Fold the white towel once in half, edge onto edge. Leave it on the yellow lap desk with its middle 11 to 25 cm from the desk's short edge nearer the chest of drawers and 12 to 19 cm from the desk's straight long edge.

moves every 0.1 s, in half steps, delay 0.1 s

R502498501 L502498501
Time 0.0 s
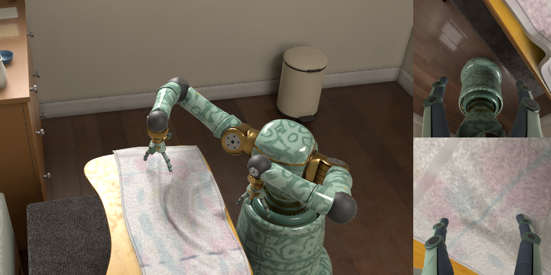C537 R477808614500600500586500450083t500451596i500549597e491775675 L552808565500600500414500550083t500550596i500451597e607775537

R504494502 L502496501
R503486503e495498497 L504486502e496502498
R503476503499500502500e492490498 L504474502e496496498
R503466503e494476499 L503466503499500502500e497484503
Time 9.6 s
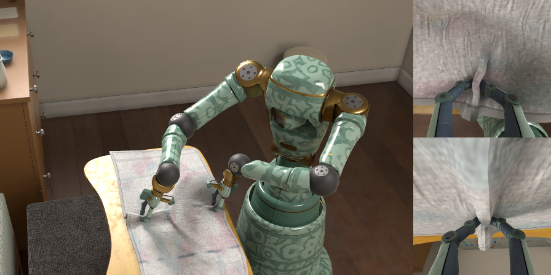C537 R469813559457589488526500403005t500494596i500511596e496778627 L521813573459591490476500597001t500500593i500488594e594762550

Rt500505498i500492497 Lt500479483
Rt500517489i500475485
Rt500525480i500465471
R501500503t500526478i500464467 L502498501502498501500
R501492503500500500500t500525479i500464468 L502490501504500502500
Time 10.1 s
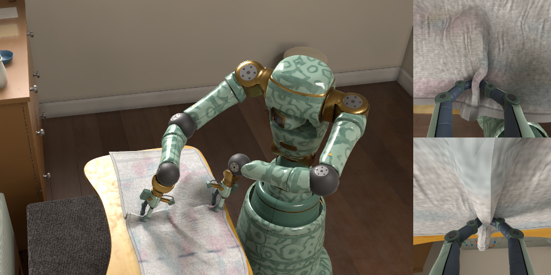C537 R468813559457589488526500403001t500497596i500509596e496778627 L521813573459591490476500597001t500500593i500488594e594762550

R501478507497500501500 L502476505507500503500
R500460515495500502500 L501460512513500506500
R498446523493500501500 L498448519517500510500
R495436529493502501500 L496438527521500512500t500478482
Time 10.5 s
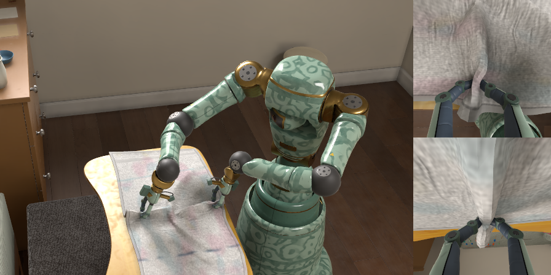C537 R468809560456589486526498404001t500497595i500509596e494777629 L521809574457590495476493597001t500500594i500488594e596761549

R495430535493502501500 L496432533523500513500
R494428541493500501500 L494430537523502513500e503480495
R492430545492500503500 L492430540523502513500
R491430547492502503500e481470542 L492430545524500511500
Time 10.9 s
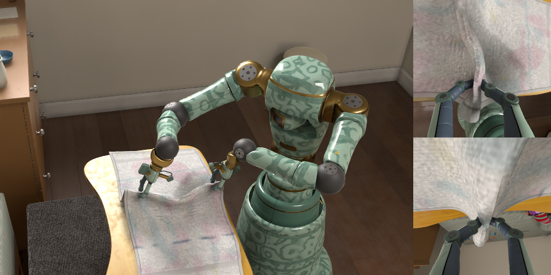C537 R466794568456588482526493404001t500497595i500509596e489773637 L520795581449585510478475594001t500500594i500488594e597757548

R490430550492502503500 L493430548522500510500
R490430555493502501500 L492432551521500512500
R489430557493502501500 L490432555521500512500
R488430558492500503500 L489432557522502510500t500477481
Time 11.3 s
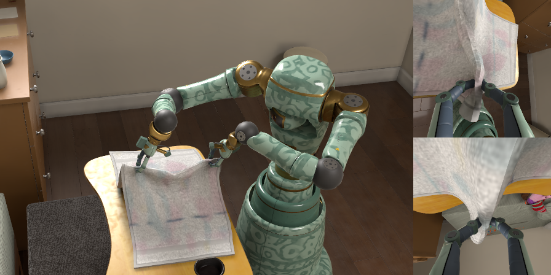C537 R464779579454586477525487404001t500497595i500509596e485766647 L517779592442578524481458589001t500500594i500488594e595754548

R489430561492500503500 L490432559522502510500
R488430565493502501500 L489430561519500511500i500531478
R487430567493502501500 L488430563519500511500
R488430569492502503500 L488432565520502509500t500477480
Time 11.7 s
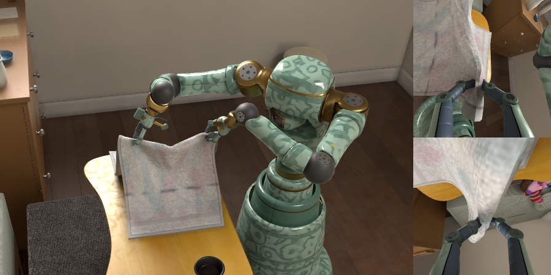C537 R461764592452583472524482405001t500497595i500509596e484758659 L514764605436568536486443581001t500500595i500488594e589750551

R487430571492502503500 L487432567520502509500
R486430573493500501500 L486432568520500509500
R484430577493500501500 L487432571518500508500
R483430578492502503500 L486430573517502510500
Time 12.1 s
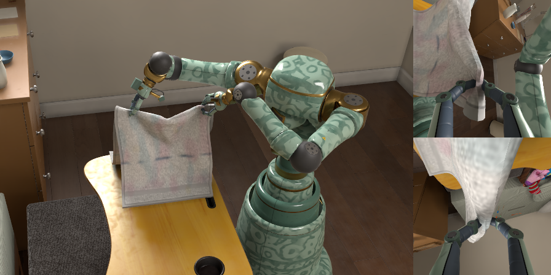C537 R457749607451581468524477406001t500498595i500509596e486749673 L510749620432557546491431572001t500500595i500488594e580746557

R485430579492502503500e535444567 L485432575517502510500
R485430579492502503500 L486432577518502508500e460464548
R483434578492502503500 L487434576518502508500e471444544
R486440573495502502500 L488440569516502508500i500531479e482430543
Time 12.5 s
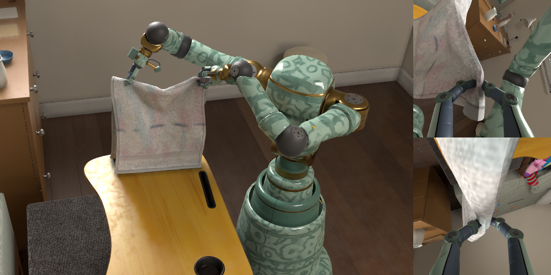C537 R453733625449578464523472407001t500498595i500509596e493737688 L506734636430546554497422562001t500500595i500489593e571739566

R489446566495500502500 L489448561513502506500e494428537
R490454555495500502500 L489456552511500505500e498434539
R493464543 L494464541509500504500e498452532
R496476531499502502500 L497474530505500503500e497472525
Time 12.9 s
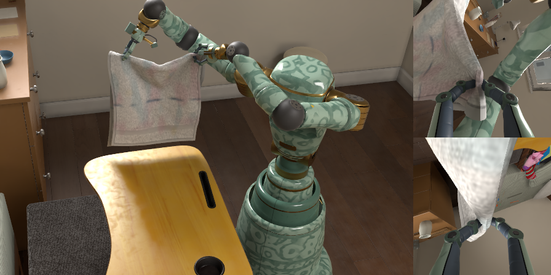C537 R449722639448576460523468408001t500498595i500509596e498733693 L503722650428537559501416554001t500500595i500489593e569724575

R498484519 L499484517503500503500e499482517
hold
L504498502
R504498500
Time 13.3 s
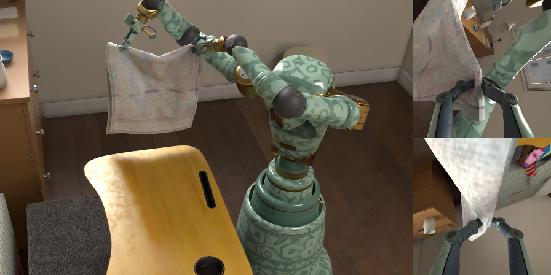C537 R448718644447575460523468408001t500498595i500509596e498732694 L502719655428534560502414551001t500500595i500489593e569719579

hold
hold
hold
hold
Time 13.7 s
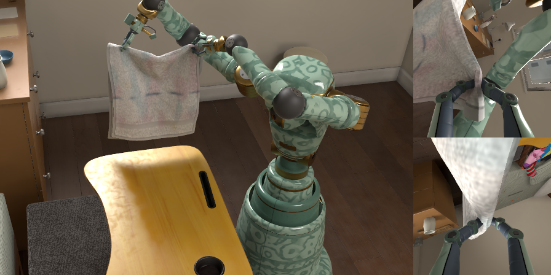C537 R448718643447575460523468408001t500498595i500509596e498732694 L502719655428534560503414551001t500500595i500489593e569719579

hold
hold
hold
hold
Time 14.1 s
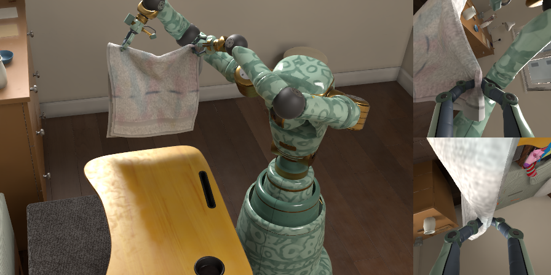C537 R448718643447575460523468408001t500498595i500509596e498732694 L502719655428534560503414551001t500500595i500489593e569719579

hold
hold
hold
hold
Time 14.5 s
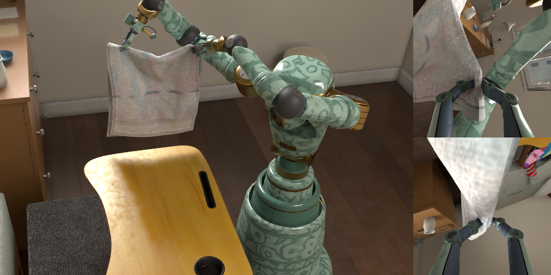C537 R448718643447575460523468408001t500498595i500509596e498732694 L502719655428534560503414551001t500500595i500489593e569719579

hold
hold
hold
hold
